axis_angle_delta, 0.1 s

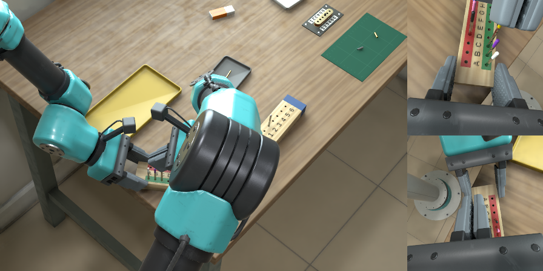R 558 16 894, -32 63 -71, 89 45 -1, 3. L 551 58 826, 37 -73 -57, -89 -45 -1, 50. Camera -20 -405 2002, 50 28 -82, 55 -83 5

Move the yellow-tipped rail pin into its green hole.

right position: 0.0 0.0 -0.2; rotation: -1.00 0.05 0.05 0.1; gripper: 0.0
left position: 0.0 0.0 0.0; rotation: 0.17 -0.98 -0.06 0.1; gripper: 4.0
